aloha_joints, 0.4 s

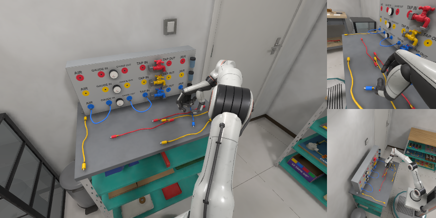R joints 42 41 64 -3 120 -119, 556 -259 45, -33 32 -89, 73 69 -2, 11, tips 25 44 154, 25 89 157, 9 62 106, -14 57 94, -30 55 85. Torso joints 357. Base. Head -23 38. Camera 20 120 586, 72 -31 -62, -40 -92 0
[0.732, 0.713, 1.121, -0.045, 2.090, -2.083, 0.08, 0.025, 0.044, 0.154, 0.025, 0.089, 0.157, 0.009, 0.062, 0.106, -0.014, 0.057, 0.094, -0.030, 0.055, 0.085, 0.357, 0.000, 0.000, 0.000, -0.409, 0.672]

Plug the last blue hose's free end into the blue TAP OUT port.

[0.736, 0.758, 1.093, -0.089, 2.174, -2.155, 0.08, 0.025, 0.044, 0.154, 0.024, 0.089, 0.156, 0.009, 0.062, 0.106, -0.014, 0.057, 0.094, -0.030, 0.055, 0.085, 0.357, 0.000, 0.000, 0.000, -0.409, 0.672]
